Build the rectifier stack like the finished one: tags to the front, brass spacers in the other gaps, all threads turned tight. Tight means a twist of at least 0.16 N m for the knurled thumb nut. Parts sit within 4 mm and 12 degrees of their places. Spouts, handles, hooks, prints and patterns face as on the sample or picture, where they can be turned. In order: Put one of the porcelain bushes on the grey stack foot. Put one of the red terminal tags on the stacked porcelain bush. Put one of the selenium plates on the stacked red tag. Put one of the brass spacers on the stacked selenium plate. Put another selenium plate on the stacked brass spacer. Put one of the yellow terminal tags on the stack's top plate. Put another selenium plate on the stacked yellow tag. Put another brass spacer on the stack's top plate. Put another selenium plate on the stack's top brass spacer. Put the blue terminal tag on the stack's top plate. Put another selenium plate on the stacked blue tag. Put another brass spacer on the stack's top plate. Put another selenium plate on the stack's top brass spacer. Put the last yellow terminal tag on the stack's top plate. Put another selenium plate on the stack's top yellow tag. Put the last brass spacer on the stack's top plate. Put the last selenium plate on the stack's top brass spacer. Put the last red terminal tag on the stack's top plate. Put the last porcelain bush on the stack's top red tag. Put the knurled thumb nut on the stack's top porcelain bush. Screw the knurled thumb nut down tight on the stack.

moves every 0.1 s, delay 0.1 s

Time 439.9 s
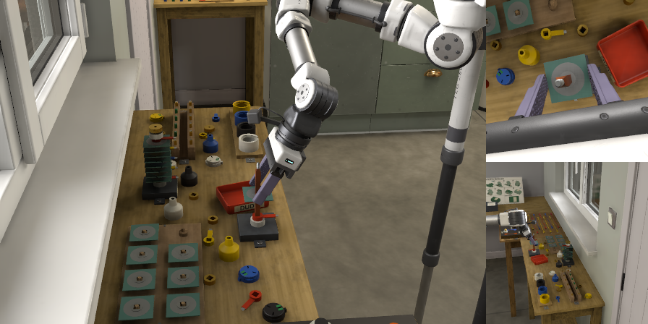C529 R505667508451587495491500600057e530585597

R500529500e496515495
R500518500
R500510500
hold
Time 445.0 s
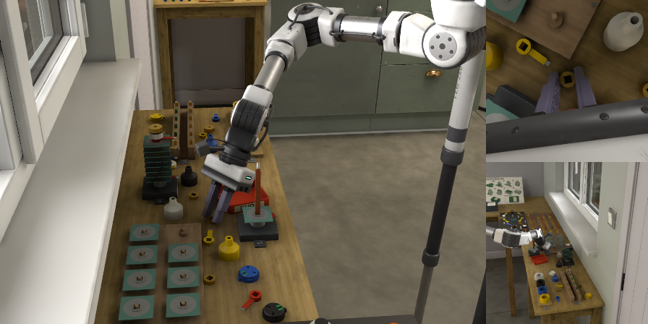C529 R481686516465587465429500571021e539608615

hold
hold
R500500500500500500490
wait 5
R500498500
R500493501
R502484503500503500500e501488502
R504475505500506500500e502481504
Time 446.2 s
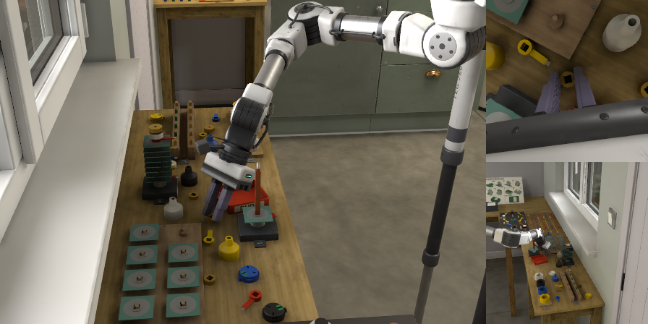C529 R481684516464587465430500571020e539608616

R507464508500511500500e505478507
R511457511500515500500
R514452510501518500500
R516453506501519500500
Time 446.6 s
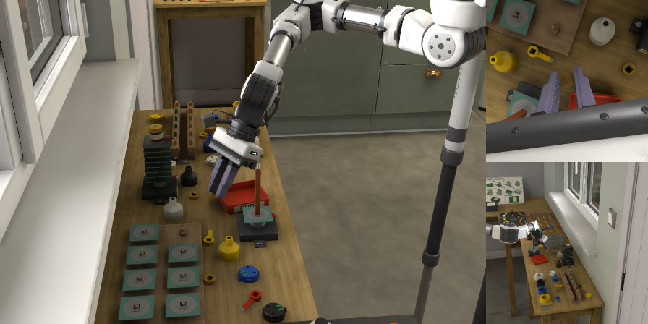C529 R484669520459586471442500582020e541599619

R520455496500520500500
R524459488500520500500
R527463480500520500500e486473474
R527466477501519500500
